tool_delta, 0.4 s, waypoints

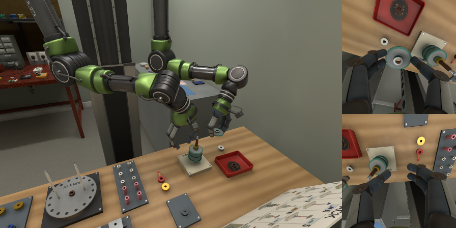R 54 403 482, 0 100 0, -91 0 -42, 34, tips 0 -26 145, 12 25 146, -12 25 147. L 210 426 585, 1 100 0, -77 0 -64, 51, tips 0 34 145, 12 -34 147, -12 -35 147. Base. Camera 561, 1 51 86, 100 -3 0

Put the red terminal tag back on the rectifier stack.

R508573584500500500501t500499501i500500500m500501500 L491594455499499517485t500495499i500504499m500505499 B500500500
